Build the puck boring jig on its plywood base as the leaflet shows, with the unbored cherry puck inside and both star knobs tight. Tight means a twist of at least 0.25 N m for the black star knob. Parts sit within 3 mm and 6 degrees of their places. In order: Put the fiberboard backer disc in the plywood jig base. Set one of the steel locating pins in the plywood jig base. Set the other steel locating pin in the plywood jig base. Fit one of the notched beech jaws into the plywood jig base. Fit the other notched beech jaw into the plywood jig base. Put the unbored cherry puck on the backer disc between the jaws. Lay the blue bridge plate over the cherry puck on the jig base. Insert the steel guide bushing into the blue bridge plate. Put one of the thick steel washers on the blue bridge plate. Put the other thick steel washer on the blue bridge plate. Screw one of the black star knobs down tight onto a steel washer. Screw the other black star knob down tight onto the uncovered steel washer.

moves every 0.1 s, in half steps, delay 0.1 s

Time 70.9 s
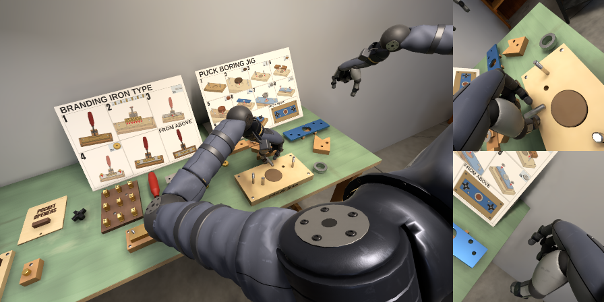C542 R605606446500600500448500585047t515505624i515589626m506544574r490540566l478539560e684554379 L528633384500600500409500458010t515471624i515435625m506457574r490460566l479461560e464597308

L493500513467500486500
L493502513467502486500
L493502513468502487500
L495502512468502487500
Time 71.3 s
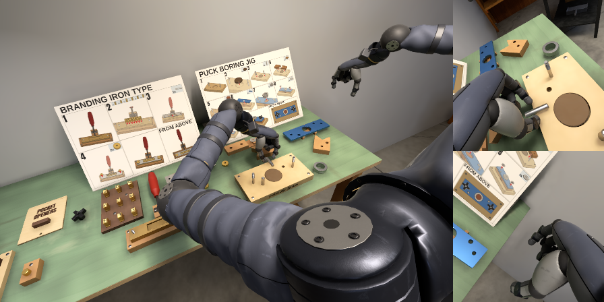C542 R605606446500600500448500585047t515505624i515589626m506544574r490540566l478539560e684554379 L527633386511596476409500459010t515471624i515435625m506457574r490460566l479461560e469595316

L496502513467502486500
L495502514467502486500
L495502512468502487500
L495502509474500490500
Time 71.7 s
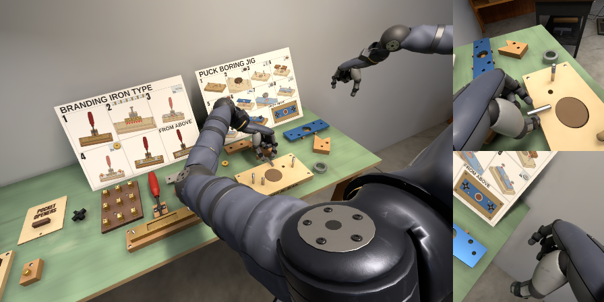C542 R605606446500600500448500585047t515505624i515589626m506544574r490540566l478539560e684554379 L526633388520586453408500461010t515471624i515435625m506457574r490460566l479461560e477594325

L497502506481500494500
L499502501490500496500
hold
hold
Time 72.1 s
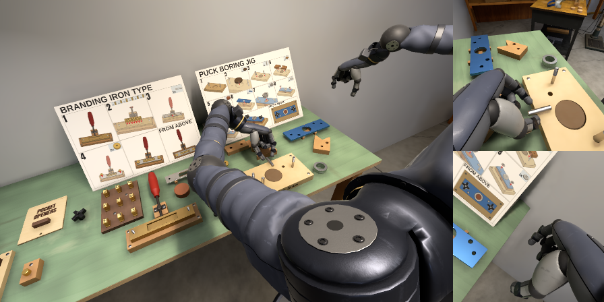C542 R605606446500600500448500585047t515505624i515589626m506544574r490540566l478539560e684554379 L526633388524579443408500461010t515471624i515435625m506457574r490460566l479461560e484592331

L501504499500502500500
L503510497500504500500
L504512498
L501510499t500497500i500503500
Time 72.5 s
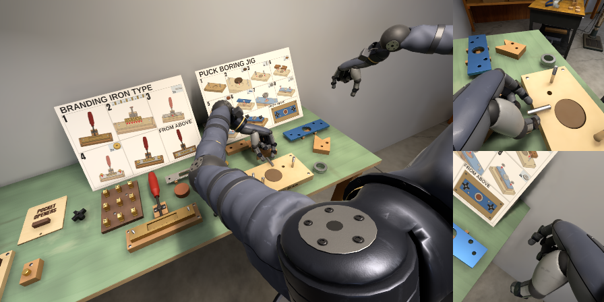C542 R605606446500600500448500585047t515505624i515589626m506544574r490540566l478539560e684554379 L526634388523579443407500462010t515471624i515435625m506457574r490460566l479461560e484592331

L500508500t500496500i500504500
Lt500496500
Lt500496500i501504500
Lt500496500i501504500
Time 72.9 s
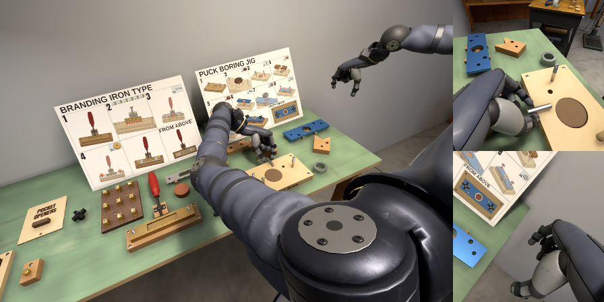C542 R605606446500600500448500585047t515505624i515589626m506544574r490540566l478539560e684554379 L526635388523579443407500462005t515467624i515438625m506456574r490460566l479461560e485593331

Lt500496500i501504500
Lt500496500i500504500
Lt500495500i500504500
Lt500497499i500504499
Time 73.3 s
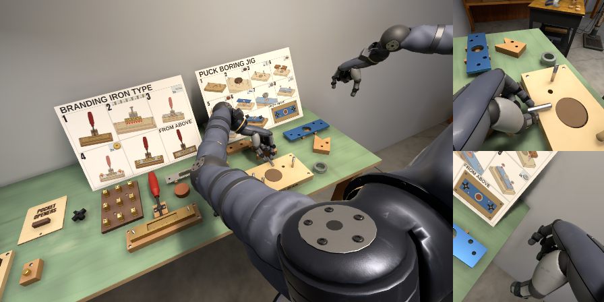C542 R605606446500600500448500585047t515505624i515589626m506544574r490540566l478539560e684554379 L526635388523579443407500462000t515464625i516441626m506456574r490460566l479461560e485593331

Lt501489496i502510496m500500498r500500498l500500498
Lt502483492i503517492m500500497r500500497l501500497
Lt502481492i503518492
Lt502481493i503518493m500500497r500500497l501499497
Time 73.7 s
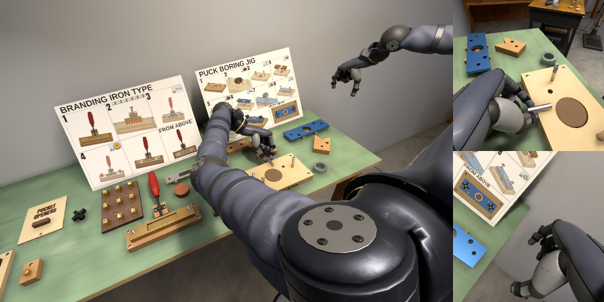C542 R605606446500600500448500585047t515505624i515589626m506544574r490540566l478539560e684554379 L526635388523579443407500462000t515462624i516443625m506456572r490460564l479461558e485593331

Lt502481493m500500497r500500497
L500490500503502500500m500500497l501499498
L501482499506506503500m500500497r500500497l500500498
L503482497512514505500
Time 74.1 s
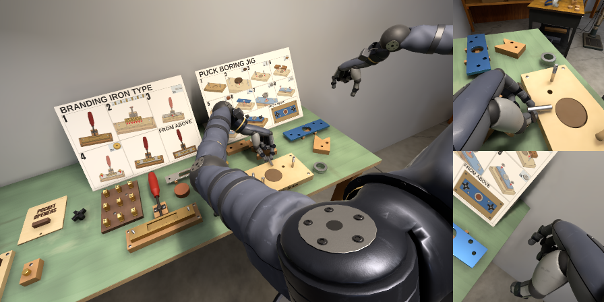C542 R605606446500600500448500585047t515505624i515589626m506544574r490540566l478539560e684554379 L526634388522579443407500463000t515462624i517443625m506456569r490460561l479460555e485593331

L504486496517520505500t503482493i502519492m500500497r500499497l500500498
L507486495523524505500
L508486494526526505500m500500497r500499498l500499498
L510488493524528503500e489488498
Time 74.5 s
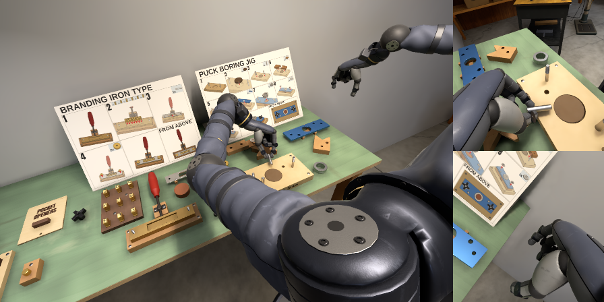C542 R605606446500600500448500585047t515505624i515589626m506544574r490540566l478539560e684554379 L527631387511587453402500478000t514462624i516443625m506456566r490459558l479460553e483591331

L510488490524528503500
L510490490524528501500m500499498r500499499l500499499
L510490490525528499500
L510490490524528498500
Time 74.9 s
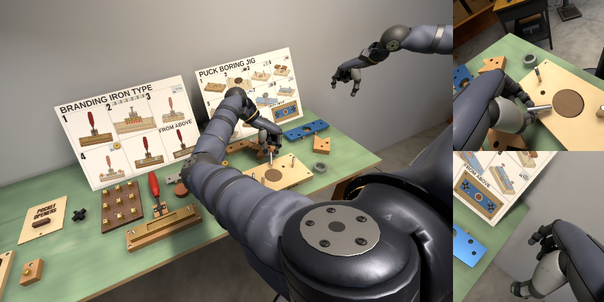C542 R605606446500600500448500585047t515505624i515589626m506544574r490540566l478539560e684554379 L529629386501595469400501499000t514462624i516443625m506455563r490458557l478459551e481589330

L510492490525528496500
L510494490524528495500
L508492488524528495500
L508492488524528492500
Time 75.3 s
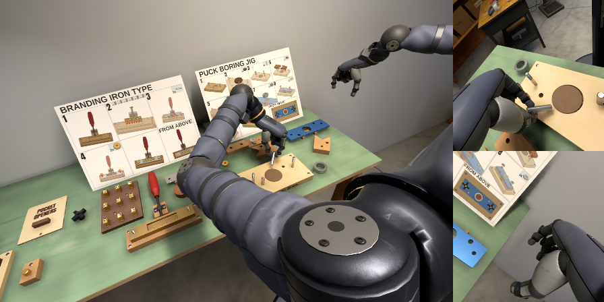C542 R605606446500600500448500585047t515505624i515589626m506544574r490540566l478539560e684554379 L531628385499599487402502521000t514462624i516443625m507455563r490458556l478458551e479590328

L507494490522526491500
L507494490522526491500
L507494490524528489500
L507494490522528488500
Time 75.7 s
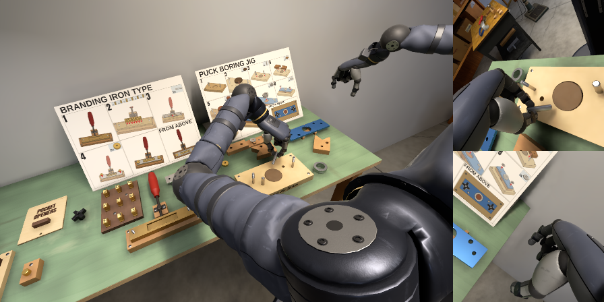C542 R605606446500600500448500585047t515505624i515589626m506544574r490540566l478539560e684554379 L533626383505600505409502540000t514462624i516443625m507455563r490458556l478458551e476592326

L507494490521528486500
L508496491519528485500
L507496490519528482500
L507496490519528482500
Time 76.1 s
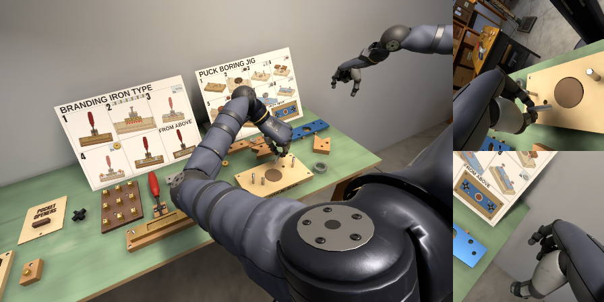C542 R605606446500600500448500585047t515505624i515589626m506544574r490540566l478539560e684554379 L535625382518597518419504559000t514462624i516443625m507455563r490458556l478458551e475594323

L505498491518528484500
L505498491516528482500e497506492
L507498493516528480500
L507500493515528478500
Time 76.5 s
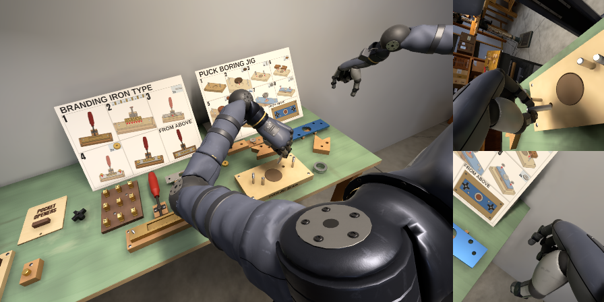C542 R605606446500600500448500585047t515505624i515589626m506544574r490540566l478539560e684554379 L536624380535590526434504575000t514462624i516443625m507455563r490458556l478458551e474597320

L507502493513526480500
L505506494512524481500
L503508497509522481500t504482493r500499499
L501510499505518486500
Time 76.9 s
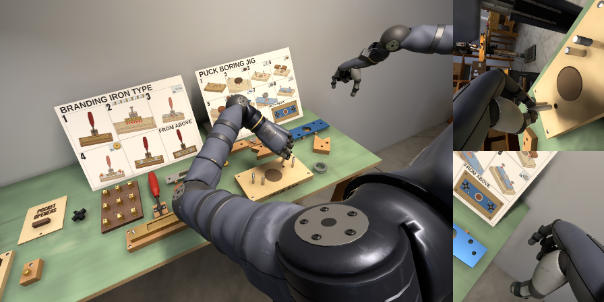C542 R605606446500600500448500585047t515505624i515589626m506544574r490540566l478539560e684554379 L538625379551582526449505586000t514462624i516443625m507455563r490458556l478458551e475600319

L499512499504510493500
L499508499503504497500
hold
hold
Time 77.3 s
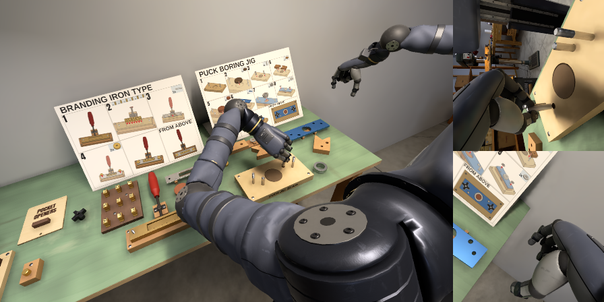C542 R605606446500600500448500585047t515505624i515589626m506544574r490540566l478539560e684554379 L539627379560577524457505590000t515462624i516443625m507455563r490457556l478458551e477601319

L500502500497502500500
L500504503496502499500
L500504503496502499500
L500504500
L501504499
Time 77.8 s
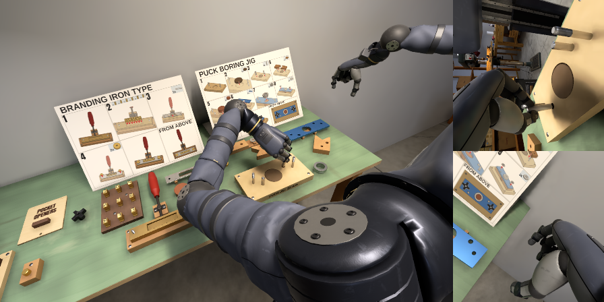C542 R605606446500600500448500585047t515505624i515589626m506544574r490540566l478539560e684554379 L539627379560577521458508591000t515462624i516443625m507455563r490457556l478458551e478601320

hold
L501502501501500499500
L500502500501500496500
L497504500503500491500
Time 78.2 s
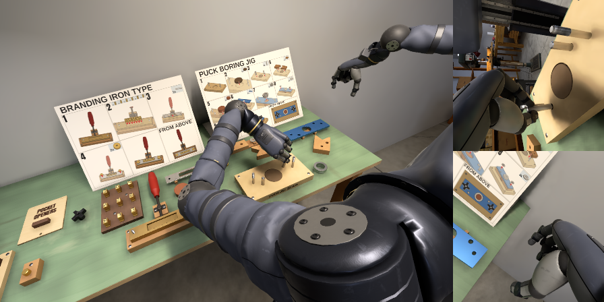C542 R605606446500600500448500585047t515505624i515589626m506544574r490540566l478539560e684554379 L539628379561577521459508591000t515462624i516443625m507455563r490457556l478458551e478601320

L494504497504498490500
L497502497504498493500
L499500499
hold
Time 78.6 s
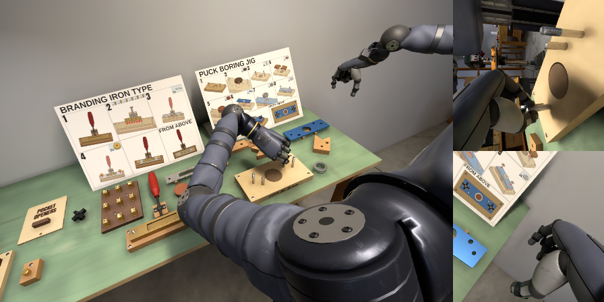C542 R605606446500600500448500585047t515505624i515589626m506544574r490540566l478539560e684554379 L538629379565572523458508591000t515462624i516443625m507455563r490457556l478458551e478603318

hold
hold
L496502499501500493500
L493504499502500486500
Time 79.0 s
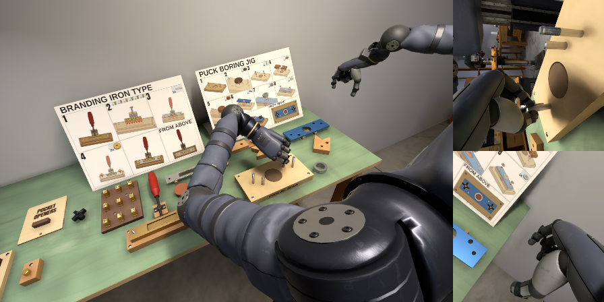C542 R605606446500600500448500585047t515505624i515589626m506544574r490540566l478539560e684554379 L538629379565572524458508591000t515462624i516443625m507455563r490457556l478458551e477603318

L491506497504500484500
L494506497505502486500
L497506497504500490500
L499504499503500494500
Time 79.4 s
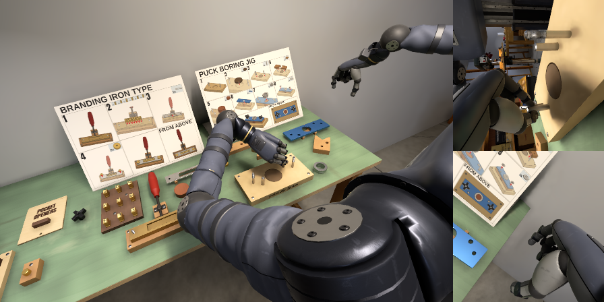C542 R605606446500600500448500585047t515505624i515589626m506544574r490540566l478539560e684554379 L537629378572564525460510591000t515462624i516443625m507455563r490457556l478458551e478606316

L499504499
L500504500
L500506500
L500506500
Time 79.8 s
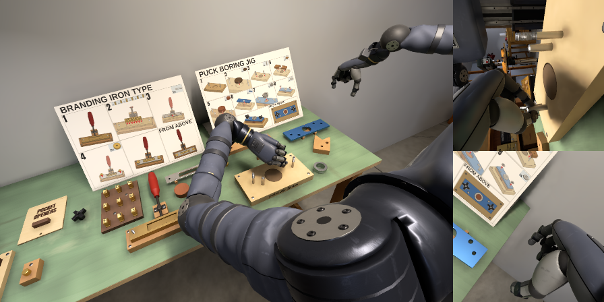C542 R605606446500600500448500585047t515505624i515589626m506544574r490540566l478539560e684554379 L537630378574562526460510591000t515462624i516443625m507455563r490457556l478458551e478607315

L501506499
L501506499
hold
hold
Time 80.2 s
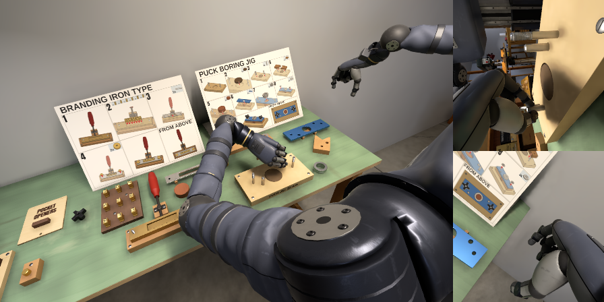C542 R605606446500600500448500585047t515505624i515589626m506544574r490540566l478539560e684554379 L537631378574562526460510591000t515462624i516443625m507455563r490457556l478458551e478607315

L500500500t502487495i502515494
Lt501495499i501505499
Lt500501500i500499500
Lt500502500i500498500
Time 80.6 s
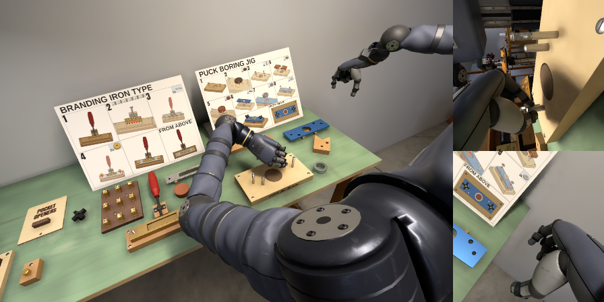C542 R605606446500600500448500585047t515505624i515589626m506544574r490540566l478539560e684554379 L537631378574562526460510591000t515462624i516443625m507455563r490457556l478458551e478607315

Lt500503500i499497500
L500500500t500504500i499496500
Lt500506500i499495500m500501505r500502504l501501504
Li500497500m500501504r500501503l500501503
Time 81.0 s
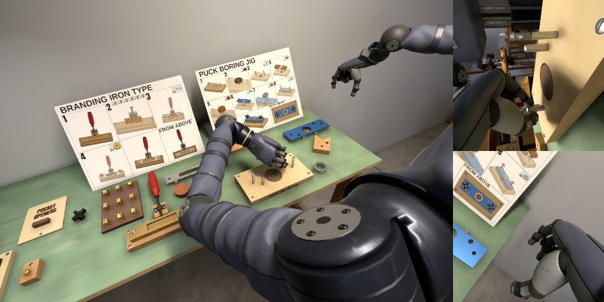C542 R605606446500600500448500585047t515505624i515589626m506544574r490540566l478539560e684554379 L537631378574562526460510591003t514466624i515439625m507455563r490457556l478458551e478607315

Li500498500m500501508r500502507l501502506
R494500497500498500500t500498500i500503500 L499494499t501507500i500494500m500500504r500501504l500501503
R483504489500492500500 L497484500499496504500t501514500i500486500m500499504l500500503
R465508481500484500500i500502500 L490472499497490509500t501521500i500479500m500500502r500500502l500500502
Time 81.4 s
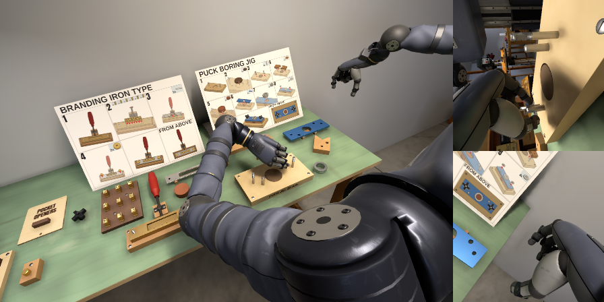C542 R605606446500600500447500585047t515504624i515589626m506544574r490540566l478539560e684554379 L537631378574562526460510591010t515471624i515435626m507456570r490459562l479460556e478607315

R448510474500476500500 L476464497495486514500t500517500i500484500m500500502r500500502e468478490
R435514464500468500500 L462462494491482519500m500501503
R423516459500464500500 L452464496489478520500r500500502l500500501
R419516458500462500500 L443466496488476522500
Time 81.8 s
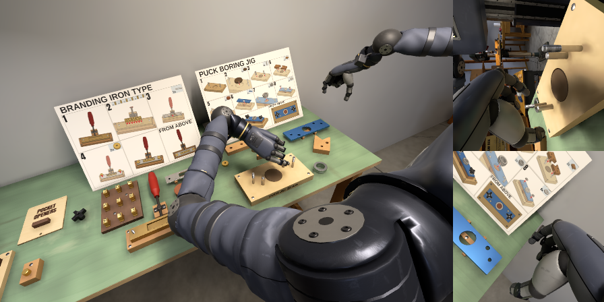C542 R594608440500600500433500575050t515503624i515591626m506544574r490540566l478539560e680553383 L532624378564571530450509586040t515491624i515415626m507456572r490460564l478460558e472603313

R419516458500462500500e457494534 L440470497487476523500r500500502
R421516456500462500500e455494534 L440474497485476522500l501500501
R421518456499462501500e453494533 L440476497485476522500
R419518458499462501500 L439476495484476520500
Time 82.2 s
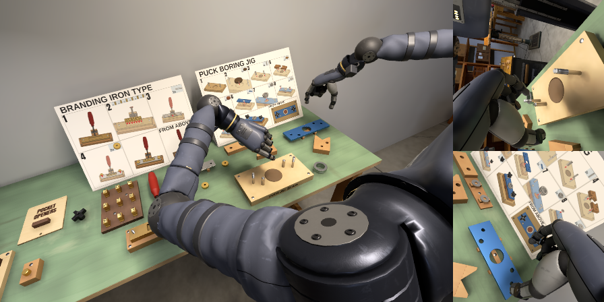C542 R577612431501600500415501553050t515503624i515591626m506544574r490540566l478539560e671552390 L519618377546583533434507575042t515493624i515415626m507457574r490460566l478460559e465596310

R421516459500462500500 L438478497482476519500
R419516458500462500500 L438478500482476519500
R419518458500462503500 L439480498482476519500
R422518458500462503500e430506528 L439480498481476518500
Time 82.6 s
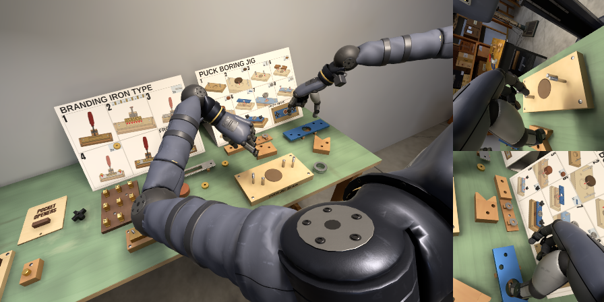C542 R559616422501600500404501526050t515503624i515591626m506544574r490540566l478539560e658553397 L505614377527592528421505561042t515493624i515415626m507457574r490460566l479460560e460590308

R422518458500462500500 L438480500479476516500
R422520458500462500500 L438480500478476515500e485456502
R421524459499462501500 L436482498478476515500e482448499
R426530462499464501500 L439482498479478514500e486450503
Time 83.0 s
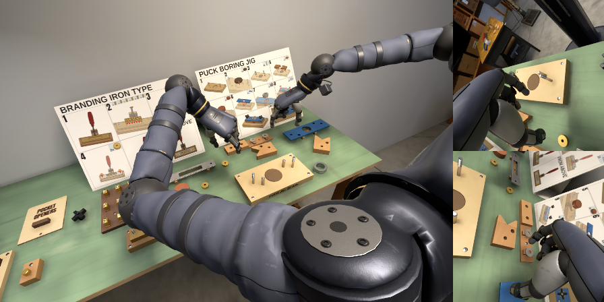C542 R542620413501600500400501498050t515503624i515591626m506544574r490540566l478539560e643555403 L491610376511598517411502545042t515492624i515415626m507457574r490460566l479460560e457582308

R436536466500468500500 L446482499481480509500e492456506
R454538473501474501500 L455486499482482508500e495462506
R473534485501482501500 L467490500488486508500
R491526495499490501500 L480494501493492505500
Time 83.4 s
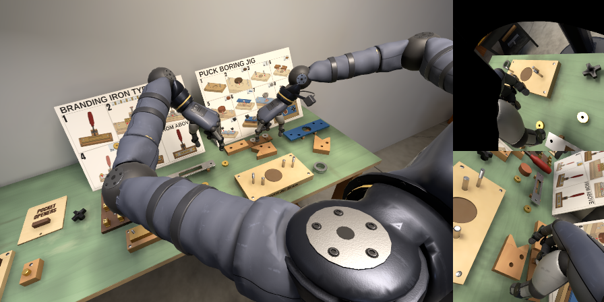C542 R528627406501600500404501474050t515503624i515591626m506544574r490540566l478539560e627561405 L478606375502600503405501530042t515492624i515415626m507457574r490460566l479460560e454572309

R499512499499496501500
L500498500
hold
R501500499
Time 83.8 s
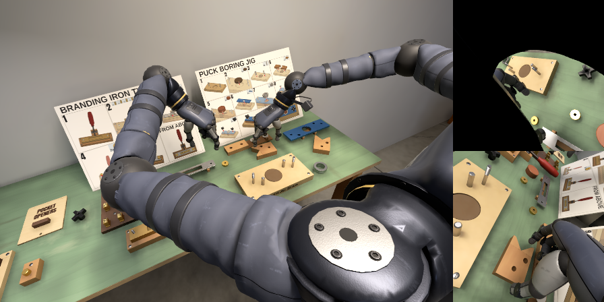C542 R527631405500600499405500469050t515503624i515591626m506544574r490540566l478539560e625565405 L476606375500600500404500527042t515492624i515415626m507457574r490460566l479460560e454571309

R501506499
R503518497
R501526496501498499500
R501528496
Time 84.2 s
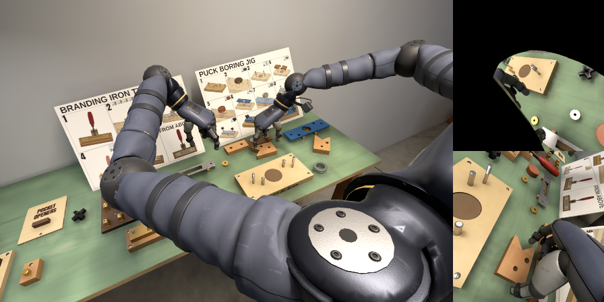C542 R527632405500600499405500469050t515503624i515591626m506544574r490540566l478539560e625565405 L476605375500600500404500527042t515492624i515415626m507457574r490460566l479460560e454571309

R501526499501500501500t500505500i500496500
R500526500
R500520500i500496500
R500508500t500504500i500496500
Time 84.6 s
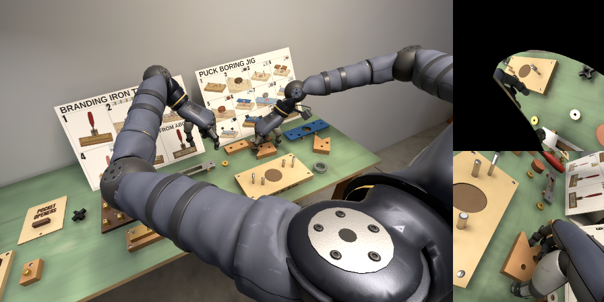C542 R527638404500600500405500469046t515506624i515588626m506544574r490540566l478539560e625569405 L476606375500600500404500527042t515492624i515415626m507457574r490460566l479460560e454571309

Rt500504500i500496500
Rt500504500i500496500
Rt500504500i500496500
Ri500496500
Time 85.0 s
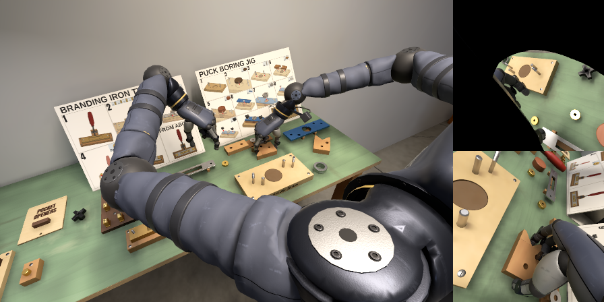C542 R527639404500600500405500469040t515509624i515584626m506544574r490540566l478539560e625569405 L476606375500600500404500527042t515492624i515415626m507457574r490460566l479460560e454571309

Rt501515499i501485499m500500498r500500498l501500498
Rt501525496i502475496m501500497r500500497
Rt502529495i503472495l501501497
R501492499t502530494i503470494m500500497r500500497l501500497
R501480499t502530494m500500497r500500497e500480503
R505464491500498500500m500500497l500500498e509476503
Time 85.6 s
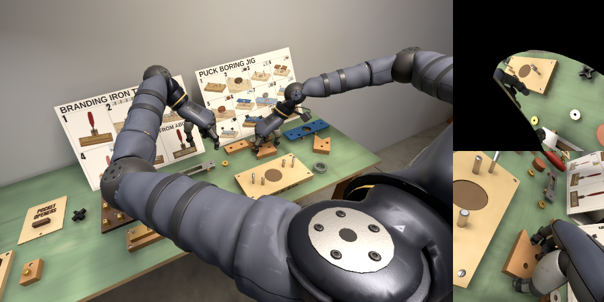C542 R527639404500600500405500469036t515512624i516582625m507544571r490540563l479540557e625569405 L476606375500600500404500527042t515492624i515415626m507457574r490460566l479460560e454571309

R513448477500496500500m500500497r500500497l500500498e520472502
R522440458500494500500e528462502
R533440441499494499500m500500497r500501497l500501498
R538442429499492499500
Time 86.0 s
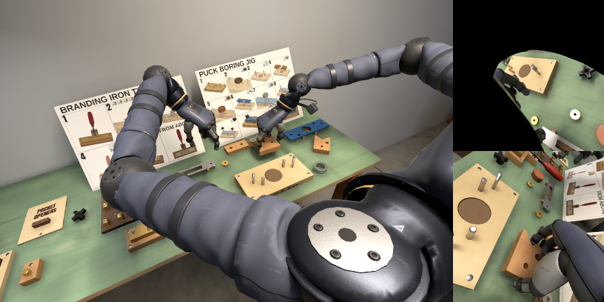C542 R530629399500600501406500466036t515512624i515582625m506544567r490540559l479539554e629562405 L476606375500600500404500527042t515492624i515415626m507457574r490460566l479460560e454571309

R541446426500492500500m500500497l500501498
R541458426500494500500
R540472431499494499500m500501498r500501499l500501499e532476495
R530490444499494499500e523484496
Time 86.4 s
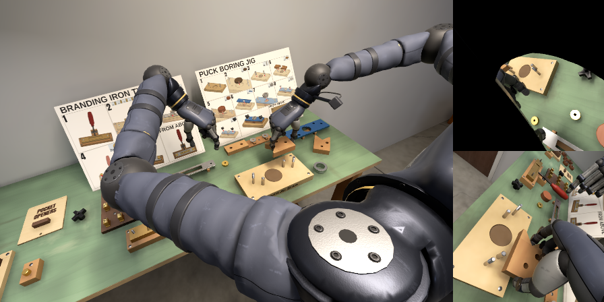C542 R539618384500600501408500462036t515512624i515582625m506544564r490541557l478540552e638556404 L476605375500600500404500527042t515492624i515415626m507457574r490460566l479460560e454571310

R516510468e504500498
R507520487t503529494r499501499l500501499e500508500
hold
R501504499
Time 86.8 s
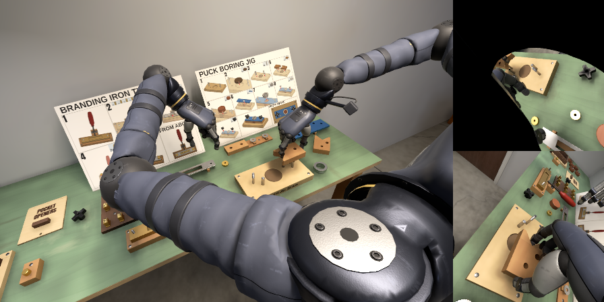C542 R543618376500600500409500459036t515512624i515582625m506545563r490542557l478542551e640554404 L476605375500600500404500527042t515492624i515415626m507457574r490460566l479460560e454570309

hold
hold
R500502500
R501506501
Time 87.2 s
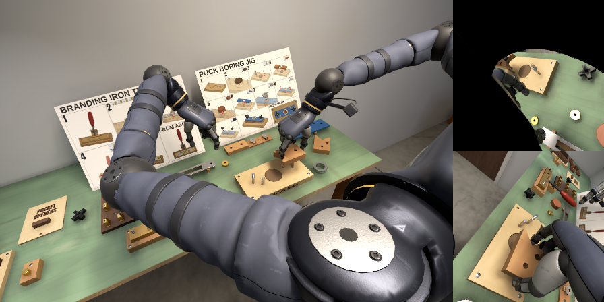C542 R543619376500600500409500459036t516512624i515582625m506545563r490542556l478542551e640554404 L476605375500600500404500527042t515492624i515415626m507457574r490460566l479460560e454570309

R501510501
R500510500499500501500
R500506500
R500506500
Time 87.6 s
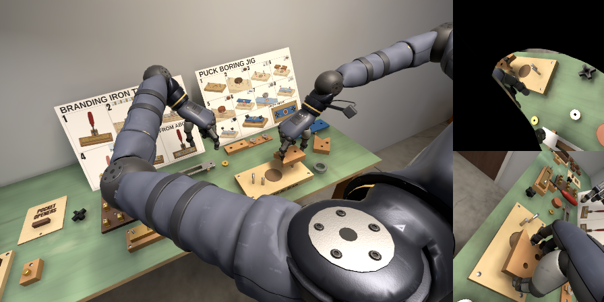C542 R543621376500600500409500459036t516512624i515582625m506545563r490542556l478542551e640556404 L476606375500600500404500527042t515492624i515415626m507457574r490460566l479460560e454570309

R500510500
R500512500
R500512500
R500510500
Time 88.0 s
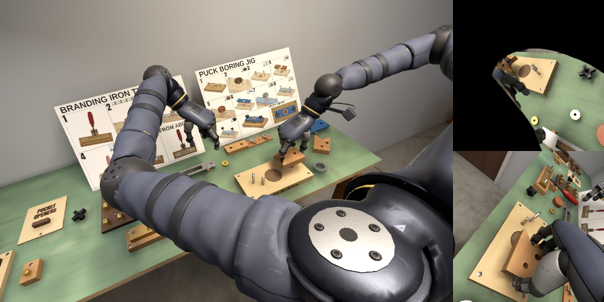C542 R543623376500600499409500459036t516512624i515582625m506545563r490542556l478542551e640557404 L476606375500600500404500527042t515492624i515415626m507457574r490460566l479460560e454570309

R500510500
R500510500
R501512499
R500512500
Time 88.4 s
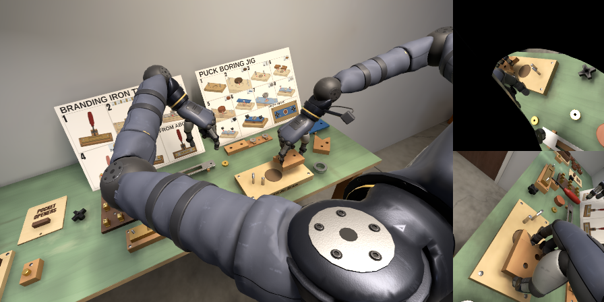C542 R543625376500600499409500459036t516512624i515582625m506545563r490542556l478542551e640558404 L476606375500600500404500527042t515492624i515415626m507457574r490460566l479460560e454570309

R500510500
R500510500
R501510499
R500510500
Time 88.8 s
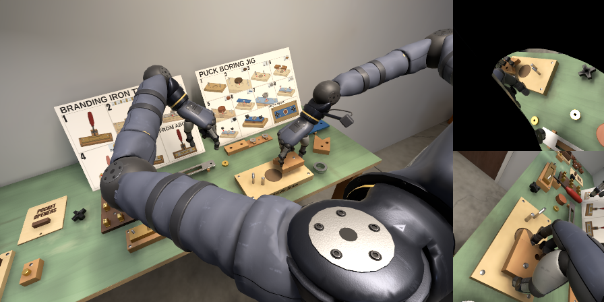C542 R543628376500600499409500459036t516512624i515582625m506545563r490542556l478542551e640560404 L476606375500600500404500527042t515492624i515415626m507457574r490460566l479460560e454570309

R500510500
R500512500
R500512497
R500512497
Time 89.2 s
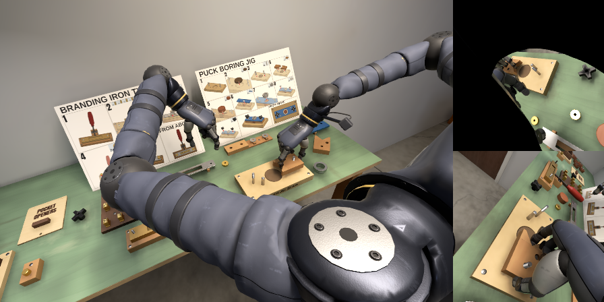C542 R543630376500600499409500459036t516512624i515582625m506545563r490542556l478542551e639561404 L476606375500600500404500527042t515492624i515415626m507457574r490460566l479460560e454570309

R500510500
R500510500
R500510500
R500510500
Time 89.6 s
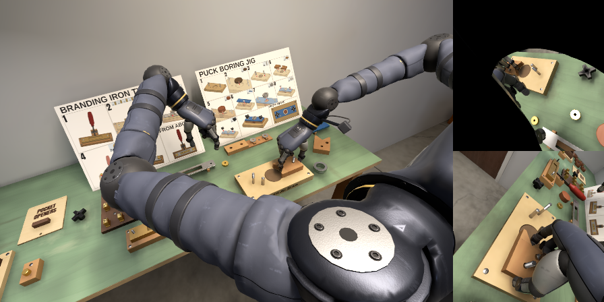C542 R543633376500600499409500459036t516512624i515582625m506545563r490542556l478542551e639562404 L476606375500600500404500527042t515492624i515415626m507457574r490460566l479460560e454570309

R500506500
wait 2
R500502500t501521497i502479497r500501500
R500500500t500506500i500494500r500501500
Rt500499500i500501500r500499500
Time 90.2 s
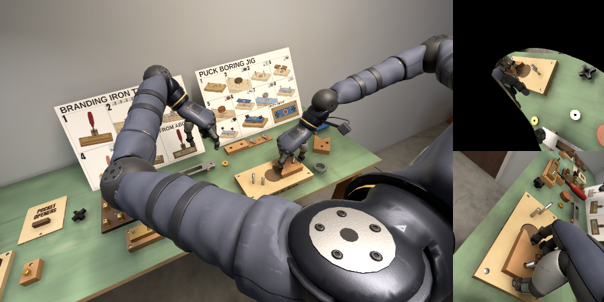C542 R543633376500600500409500459037t516512624i515582625m506545563r490543556l478542551e639563404 L476606375500600500404500527042t515492624i515415626m507457574r490460566l479460560e454570309

Rt500498500i500502500r500499500
Rt500497500i500503500
Rt500496500i500504500m500500501l500500501
Rt500492500i500508500m500499505r500499504l500499501
Rt500494500i500506500m500498507l501498505
R501496499t500497500i500502500m500498508r500499507l501498506e497492500
